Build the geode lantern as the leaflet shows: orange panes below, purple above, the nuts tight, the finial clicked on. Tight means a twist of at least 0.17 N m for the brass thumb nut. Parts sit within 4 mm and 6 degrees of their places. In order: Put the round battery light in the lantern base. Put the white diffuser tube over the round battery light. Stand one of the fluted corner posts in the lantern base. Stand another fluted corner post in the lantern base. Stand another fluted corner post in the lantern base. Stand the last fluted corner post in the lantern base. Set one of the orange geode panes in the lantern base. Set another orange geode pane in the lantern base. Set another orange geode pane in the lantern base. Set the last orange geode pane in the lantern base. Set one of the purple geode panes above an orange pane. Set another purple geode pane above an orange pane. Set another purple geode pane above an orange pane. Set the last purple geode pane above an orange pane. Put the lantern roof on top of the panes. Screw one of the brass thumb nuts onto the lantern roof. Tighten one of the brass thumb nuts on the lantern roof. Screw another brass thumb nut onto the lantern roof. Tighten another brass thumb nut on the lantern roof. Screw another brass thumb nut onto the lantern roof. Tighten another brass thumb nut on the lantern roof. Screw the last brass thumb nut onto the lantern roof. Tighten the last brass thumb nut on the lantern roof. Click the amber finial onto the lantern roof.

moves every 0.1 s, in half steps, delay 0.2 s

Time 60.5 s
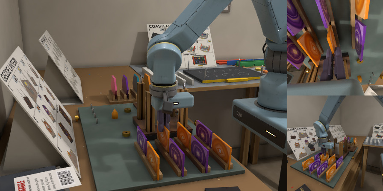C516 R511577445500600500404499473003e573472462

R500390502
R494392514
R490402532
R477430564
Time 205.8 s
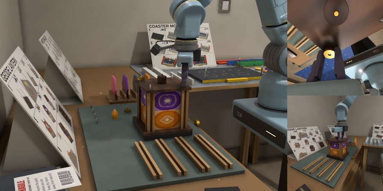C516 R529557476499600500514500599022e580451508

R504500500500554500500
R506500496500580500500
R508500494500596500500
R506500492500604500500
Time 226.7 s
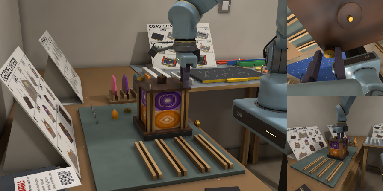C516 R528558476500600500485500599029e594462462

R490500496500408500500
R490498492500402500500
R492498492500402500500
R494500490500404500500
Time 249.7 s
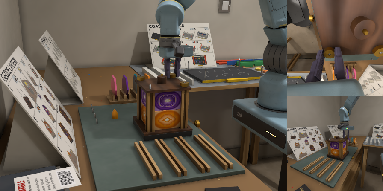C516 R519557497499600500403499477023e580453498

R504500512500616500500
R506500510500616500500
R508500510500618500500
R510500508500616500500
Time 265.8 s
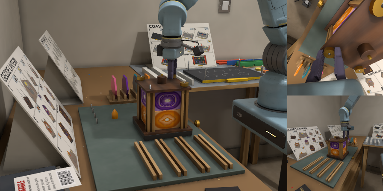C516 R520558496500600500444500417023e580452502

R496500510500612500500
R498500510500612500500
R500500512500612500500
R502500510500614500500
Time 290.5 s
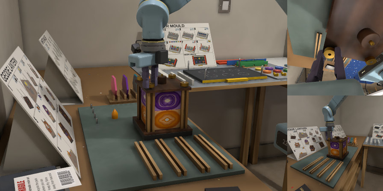C516 R505556469500600501570500571022e575465477

R502500498500530500500
R504500496500560500500
R504500492500586500500
R504500490500602500500
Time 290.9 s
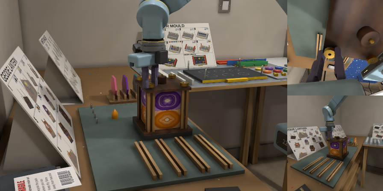C516 R505556468500600500581500559022e576465475

R500500490502606500500
R498500490502608500500
R496500490500610502500
R494500490500610502500
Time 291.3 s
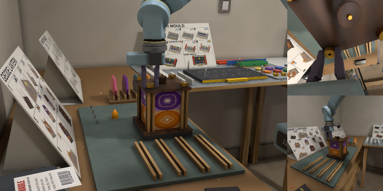C516 R506556466500600500599500487022e575464468

R492500492502610500500e494502472
R490500494502608500500
R488500496500610500500
R488500498500610500500
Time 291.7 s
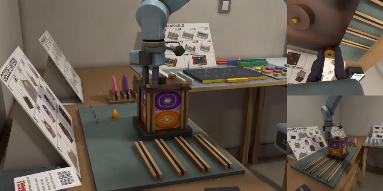C516 R505556464500600500557500418022e574464461

R488500500502608500500
R488500502502608500500
R488500504502610500500
R490500508502608500500
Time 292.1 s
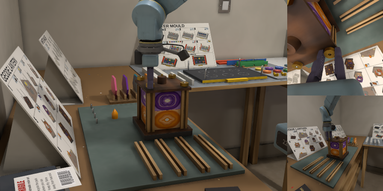C516 R503557464500600500477500403022e572465454

R492500510500608500500
R494500510502608500500
R496500512502610500500
R498500512500610500500
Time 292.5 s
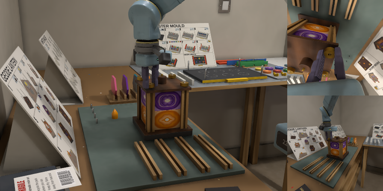C516 R501557465500600500413500451022e570467447

R500500512500608500500
R502500512502608500500
R504500512502610500500
R506500510500610500500
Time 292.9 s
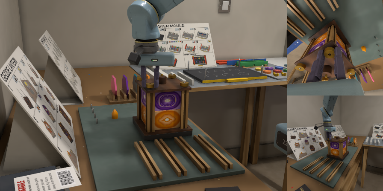C516 R500557467500600500405500532022e568470440

R508500508502610500500
R510500506502608500500
R510500504502608502500
R512500502502606500500
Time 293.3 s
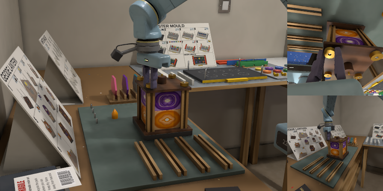C516 R502557469500600500460500592022e567474431

R510500500500584500500
R506498500500562500500
R504498500502532500500
hold
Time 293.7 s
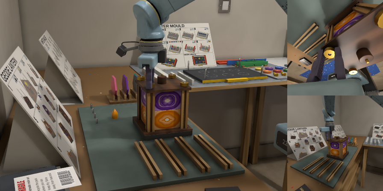C516 R504557469500600500529500596022e565479423

hold
R500498500500500500500
hold
R500498500500500500514
R500498500500500500507
hold
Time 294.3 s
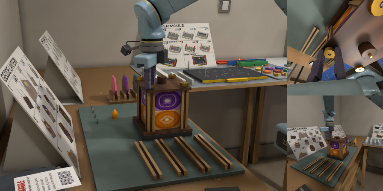C516 R504557469500600500538500592022e565479423

hold
R500502502500482500500
R496502506500450500500
R492500508500420500500
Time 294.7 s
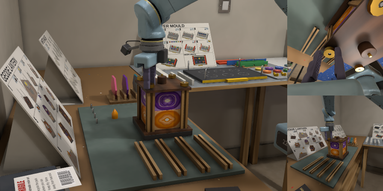C516 R504557469500600500537500593029e566479423

R488500504500400500500
R486500498500388500500
R486500494500384498500
R488498490500384498500
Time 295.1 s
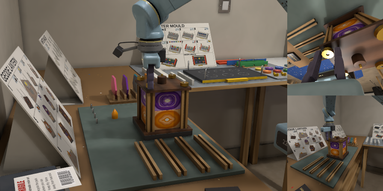C516 R502557470500600500473499596029e567474432

R490498488498384500500
R494500488498384500500
R496500488500384500500
R498500486500386500500
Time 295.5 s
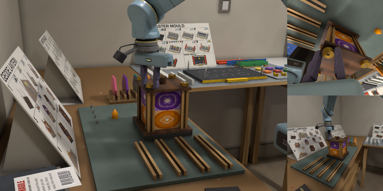C516 R500557468500600500408500539029e568470442

R502500484500384498500
R506500486500384498500
R508500488500384500500
R510500490500386500500
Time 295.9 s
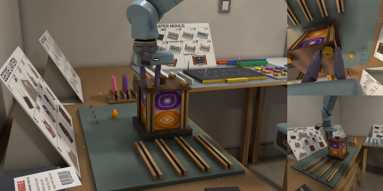C516 R500557465500600500412500453029e570467449

R512500492500384500500
R514500496500384500500
R516500500500384500500
R514500502500384498500
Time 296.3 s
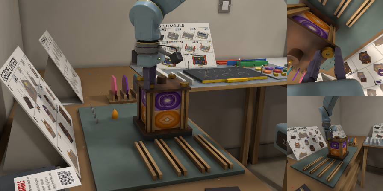C516 R502557463499600501479500402029e573465456

R514500504500386498500
R512500508498388500500
R510500510498390500500
R508500512500392500500
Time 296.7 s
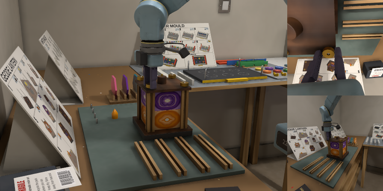C516 R505557464500600501562501422029e575463464

R506500512500392500500
R502500514500392500500
R498500514500394500500
R496500512500396500500
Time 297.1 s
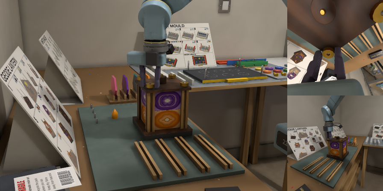C516 R507557466500600501600500493029e576464472

R496500512498396500500
R492500512498396498500
R490500508500408500500
R490500500500430500500
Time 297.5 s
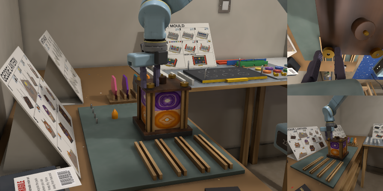C516 R506556469499600501574500567029e576466479

R494500498500458500500
R498502498500482500500
hold
hold
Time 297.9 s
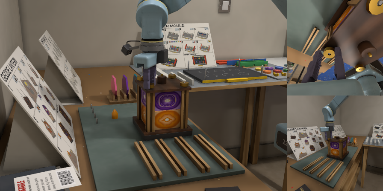C516 R504557469499600501538499593029e575467482

R500500502500502500490
hold
hold
R500498502500500500494
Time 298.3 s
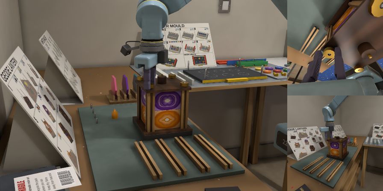C516 R504557469499600501537499593023e575467482

hold
hold
R500498502500502500500
R502500500500524500500
R504500498500554500500
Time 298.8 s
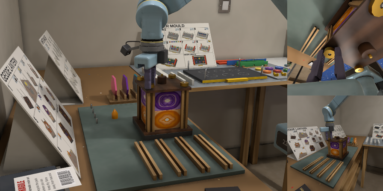C516 R504557469499600501537499593022e575467482

R506500496500580500500
R506500494500598500500
R506500492500604500500
R504500490500606500500
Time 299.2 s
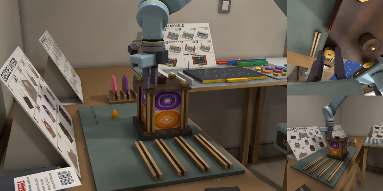C516 R505557469500600501575500567022e575465477

R502500490500608500500
R498500490500608500500
R496500490502608500500
R494500490502610500500
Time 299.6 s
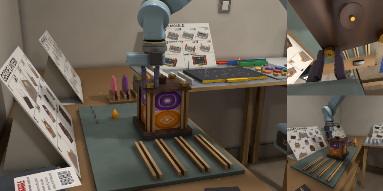C516 R506557466500600500600500491022e575464470

R492500492500612500500
R490500494500612500500
R490500496502610500500
R488500498502612500500
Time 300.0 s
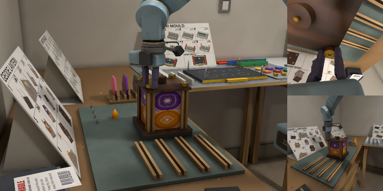C516 R505557464500600500559500420022e574464462

R488500500502614500500
R488500502502616500500
R488500506502616500500
R490500508502616500500
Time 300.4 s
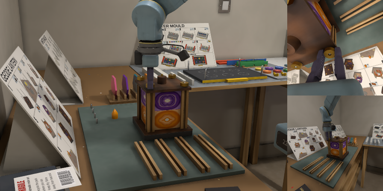C516 R502557464500600500477500403022e572465454

R492500510502616500500
R494500512502618500500
R496500512502616500500
R498500512502616500500
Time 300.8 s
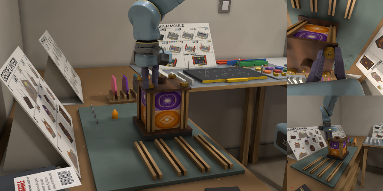C516 R501557465500600500410500457022e570468447

R502500512502616500500
R504500512500616500500
R506500512500616500500
R508500510502616500500
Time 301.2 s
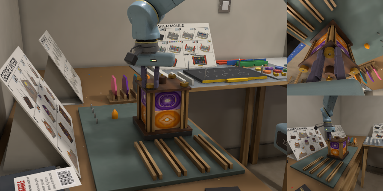C516 R501557467500600500410500543022e568471439

R510500508502616500500
R512500504502616500500
R512500502502612500500
R510498500502592500500
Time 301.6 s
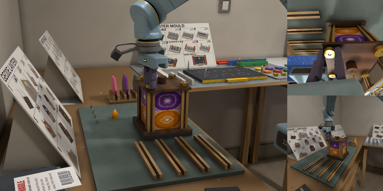C516 R502557469500600500476500597022e566475429

R506498500502566500500
R504498500500534500500
hold
R500498502500502500500
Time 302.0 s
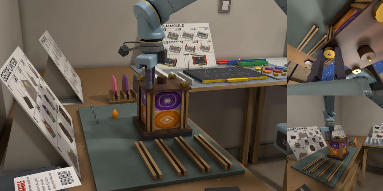C516 R504557469500600500537500593022e565479423

hold
hold
R500498502500500500515
R500498502500500500507
